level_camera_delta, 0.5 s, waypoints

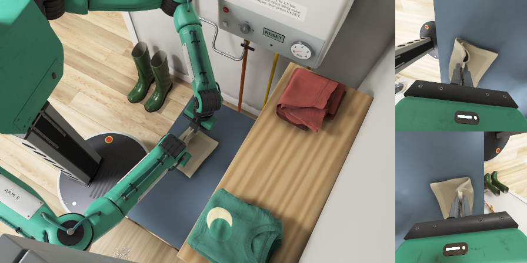R -148 1144 416, -6 96 26, -81 -20 54, 6. L -80 1146 519, -27 96 -2, 81 22 -55, 5. Base. Camera 2142, -6 91 40, 100 6 0

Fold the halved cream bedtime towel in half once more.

R521522483509500514499 L523525484510500514495 B500500500
